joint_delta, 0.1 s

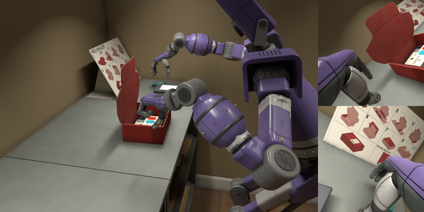R joints 96 70 -52 88 64 -69 29, 592 -445 905, -1 1 -100, 97 -23 -1, 71, tips 15 4 125, 21 90 125, 4 90 125, -13 91 122. L joints 23 60 32 132 77 -65 2, 459 300 963, 34 -16 -93, -84 39 -37, 21, tips 15 -22 125, 15 -73 125, 6 -44 74, -10 -40 66. Torso joints 328. Base. Camera 217 1180 1385, 21 -90 -37, -97 -23 0

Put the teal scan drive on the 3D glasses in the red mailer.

R509471511370507531410501t500499500i500499500m500501500r500499500 L500500499500500500500501i500500500m500500500r500500500 B500500500
